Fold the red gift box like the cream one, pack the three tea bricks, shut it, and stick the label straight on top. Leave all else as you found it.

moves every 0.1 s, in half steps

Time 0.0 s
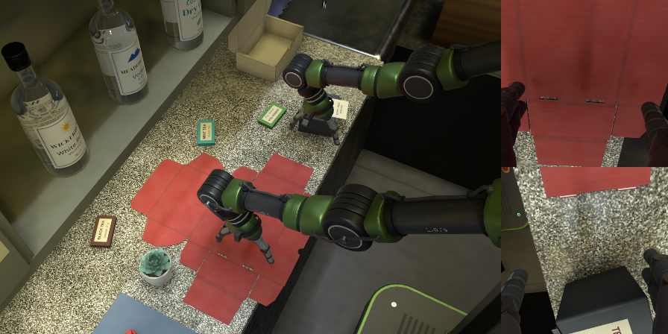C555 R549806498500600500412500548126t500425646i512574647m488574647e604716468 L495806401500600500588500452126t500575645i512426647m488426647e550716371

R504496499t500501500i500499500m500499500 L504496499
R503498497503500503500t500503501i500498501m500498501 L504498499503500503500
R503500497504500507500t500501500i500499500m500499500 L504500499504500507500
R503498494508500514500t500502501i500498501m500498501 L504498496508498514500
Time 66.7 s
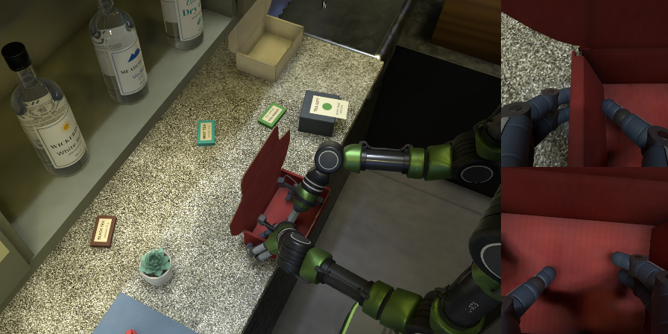C555 R526816434469594515532496595065t500459645i512537647m488545646e632744427 L503815408445580526553509584026t500527644i512484644m488485644e589744328

Rt500510499i500496500m500491500 Li500503499m500503499
Rt500506500i500501500 Lt500485496i500504499
Rt500501500i500503500 Lt500484496m500502499
Rt500498501i500504500m500495500 Lt500485495i500506498m500503499
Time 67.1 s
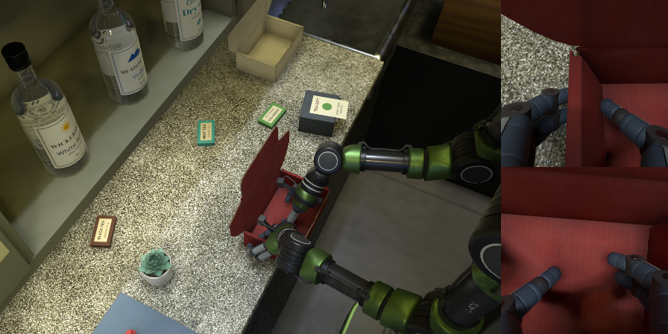C555 R526817435469594516532495595055t500465644i512534646m488541646e631744427 L503815407445580526553509584023t500525644i512484644m488486644e590744328

Rt500497501i500504500 Lt500485495i500507497
Rt500497501m500498500 Lt500484495i500508497m500505498
Rt500496501 Lt500484495
Ri500502500 Lt500483494i500509497m500506498
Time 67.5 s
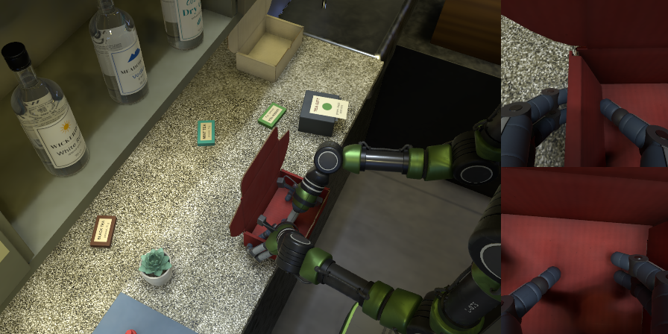C555 R526817435469594516532495595058t500464644i512538646m488541646e632744427 L503815407445580526553509584022t500525644i512484644m488486643e590744328

Rt500496501m500499501 Lt500480493i500512496m500509497
Lt500479493i500513496
Lt500479493i500514495m500510497
Rt500495501 Lt500481493i500515495m500511496
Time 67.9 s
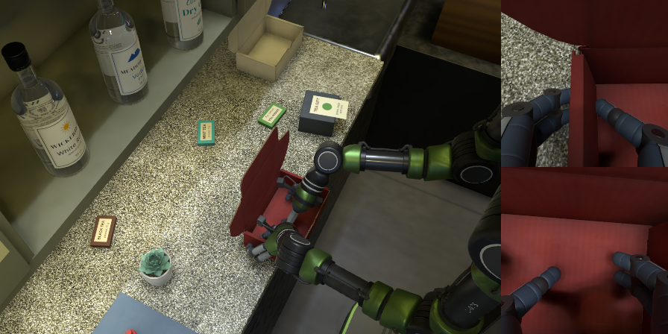C555 R526817435469594516532494595058t500464644i512539646m488541646e632744427 L503815407445580525553509584013t500518643i512487644m488489643e589744328

Lt500482493i500516494m500512496
Li500516494m500512496
Li500516494m500512496
L503498500503496503500t500485494i500518493m500514495
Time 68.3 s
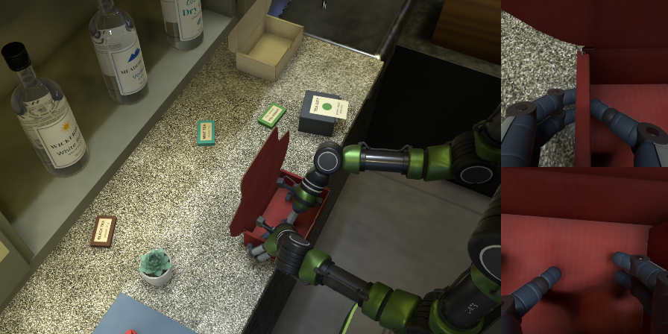C555 R526817435469594516532494595058t500465644i512539646m488541646e632744427 L502815406445580525553510584004t500512641i512490643m488492643e589744328

L503498500507490510500t500484493i500518492m500515494
L501502501509488513500t500482492i500519491m500515493
L503512503509492516500t500480491i500520491m500517492
L503520503509498516500t500480490i500520490
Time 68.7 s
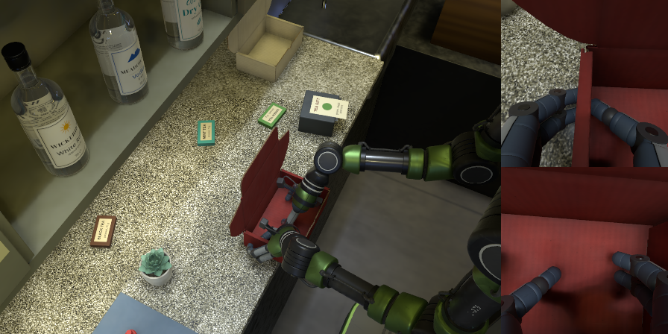C555 R526817435469594516532494595058t500465644i512539646m488541646e632744427 L502815406438575525547509588003t500512642i512491644m488493643e592744326

L503526500506500516500t500480490i500521489m500518491
L503530500505500512500t500477487i500519490m500517492
L503530500504500510500
Lt500476486i500520490m500518492
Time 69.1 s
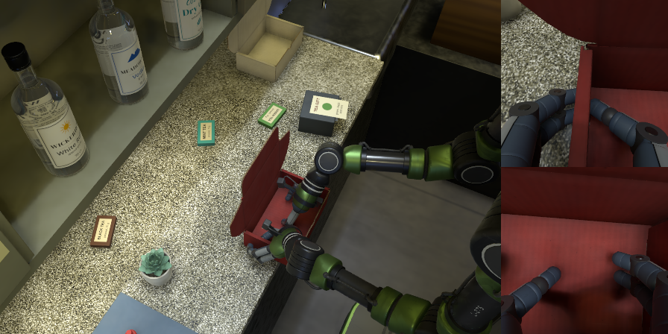C555 R526816435468593517532494594058t500464644i512539646m488541646e631744427 L502816406435572526546510588003t500512642i512491644m488492643e592744325

hold
L501524501507502507500
L501516501507502502500
L501508501507504496500
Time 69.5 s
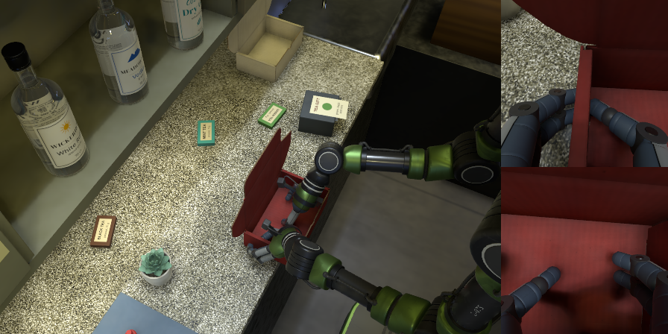C555 R526816435468593517532494594058t500464644i512539646m488540646e631744427 L502816406436572525546510588003t500512642i512491644m488492643e592744326

L499500501506504492500
L500496500505502490500
hold
hold
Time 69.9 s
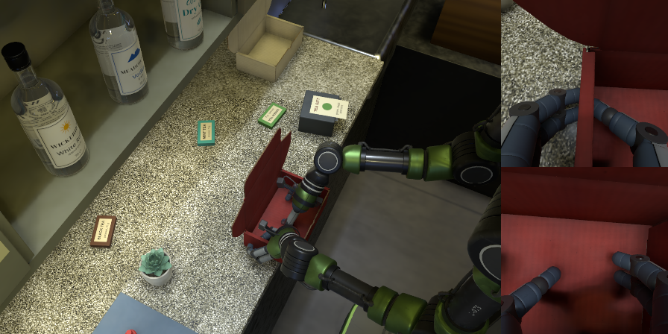C555 R526817435469594516532494595058t500464644i512539646m488541646e632744427 L502815406441576528548505588003t500512642i512491644m488492643e592745326

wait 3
L501496501
L503496503
hold
hold
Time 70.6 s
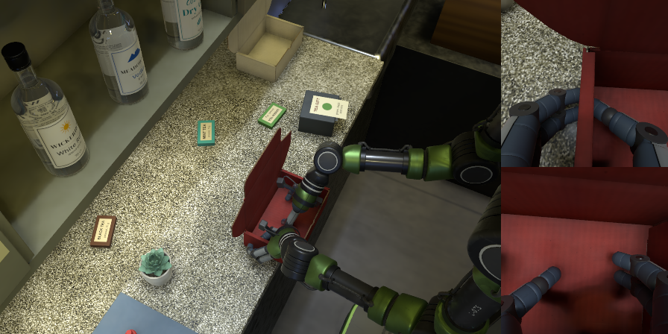C555 R526817435469594516532494595058t500465644i512539646m488541646e632744427 L502815406441576528548505588003t500512642i512491644m488492644e592744326

R506506500503502503500i500501500 L501496501501504499500t500477487i500518491m500518491
R506496500505502509500t500494501i500502500m500500501 L501494501503508497500t500480490i500516493m500516493
R500490503507502513500t500492501i500503500m500501500 Lt500482491i500515494m500514494
R493488504509502516500t500496501i500501500m500500501 L503496500t500483492i500513495m500512495
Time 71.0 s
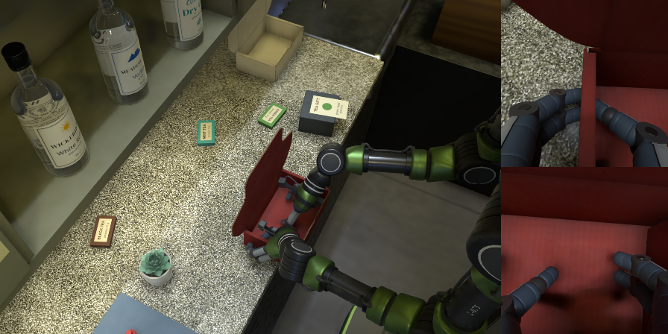C555 R526816435466592518533494594063t500460645i512540646m488541647e634744426 L502815407442576530551504586004t500512642i512491644m488492644e592745326

R484490506511500517500t500498501m500499500 Li500512495m500511495
R480496508512498519500t500503500i500496500m500496500 Lt500483492i500511495
R477500510512498519500t500506499 Lt500484492
R475502512512498519500t500503500 Lt500484493i500510496m500510496
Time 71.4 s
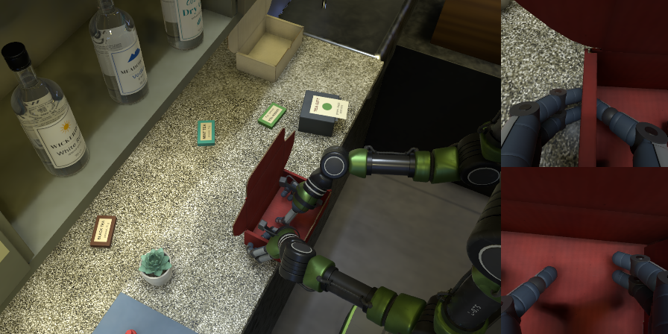C555 R522815437456586524534491594060t500461645i512538646m488538647e636744426 L503815407443576531551504586004t500513643i512491644m488492644e592744326

R475502512512498519500t500504500i500497500m500497500
R475502512511496517500t500511499i500491499m500490499 L499498501t500485493
R471500516508498512500t500503500i500498500m500497500 L487498507
R464500520504498507500t500498500 L472500514t500487494i500508497m500508497
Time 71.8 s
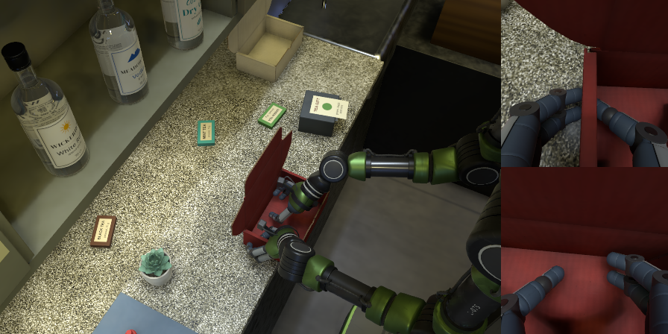C555 R518815439447580528533489594047t500468645i512533646m488533646e635744426 L502815407443576531551504586004t500513643i512491645m488492644e591744326

R458498522t500495501i500502501 L461500520t500491496i500505498m500505498
R457500524m500502500 L457500524
R457498524 L458500522500498500500
R458498522 L458498522t500490496i500507498m500506498
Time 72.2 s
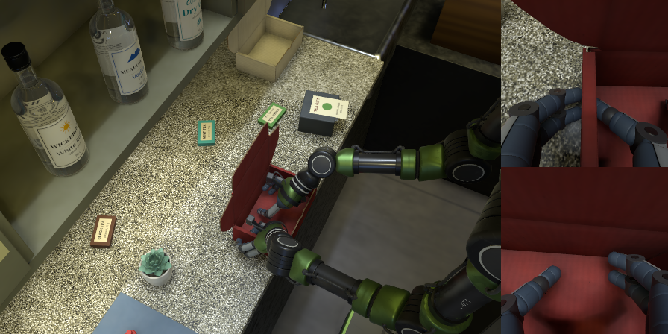C555 R509815443445579529533488594053t500464646i512534647m488534647e626743428 L494815411442576531551504586005t500513643i512490645m488492644e584744331

R458498522 L459498521
R464494520500498500500 L462496521
R490474507 L475498515
R520450490t500499500i500501500m500501500 L490498507501498499500
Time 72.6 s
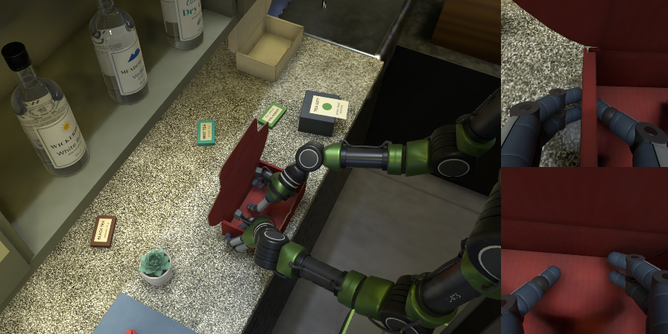C555 R502814447445579528532488594053t500464646i512535647m488535647e620742430 L487815415442576530550504587005t500513643i512490645m488492644e578743336

R543420479 L499498501t500491497i500505498m500505499
R549400479500502500500t500498500i500502500m500502500 L504496499t500494498i500503499m500503499
R547392486i500502500 L506484497499500499500t500498499i500501499m500501499
R544398498499504501500t500496500i500504500m500504500 L506470497497502497500t500500499i500499500m500500499
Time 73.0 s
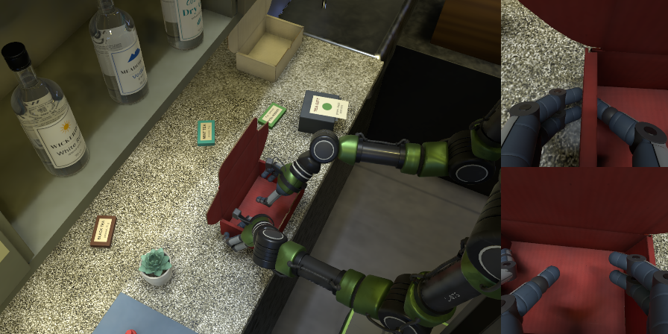C555 R510798443445579529533488594056t500463646i512536647m488536647e631744427 L487814415443576530549503587006t500513644i512490645m488491645e577743336

R540418520498506504500i500504500 L506452497495502494500t500502500i500499500m500499500
R536438543501508507500t500497500i500504500m500504500 L507438496493504493500t500500499
R536456560502510509500t500496500i500505500m500504500 L513430493t500501500i500498500m500499500
R535464568502512509500t500496500m500504500 L519430488499502501500t500503500i500496500m500496500
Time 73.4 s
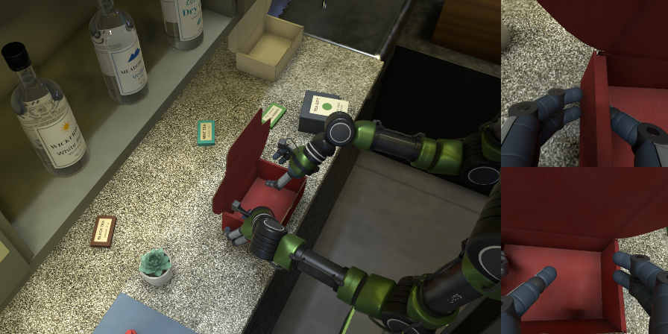C555 R517785450444577531537490592064t500459646i512540647m488540647e638744426 L488804414446579529551504586009t500515643i512489645m488490645e579744335

R534466572502512509500t500495500i500505500m500505500 L522434483503500506500t500511501i500488501m500486501
R534468572502512509500 L518434475505498509500t500509501i500492501m500490501
R532468571504512510500t500495500i500505500m500505500 L508434455508490514500t500510501i500489501m500488501
R532468571504512510500m500504500 L491434435509480522500t500504501m500494501
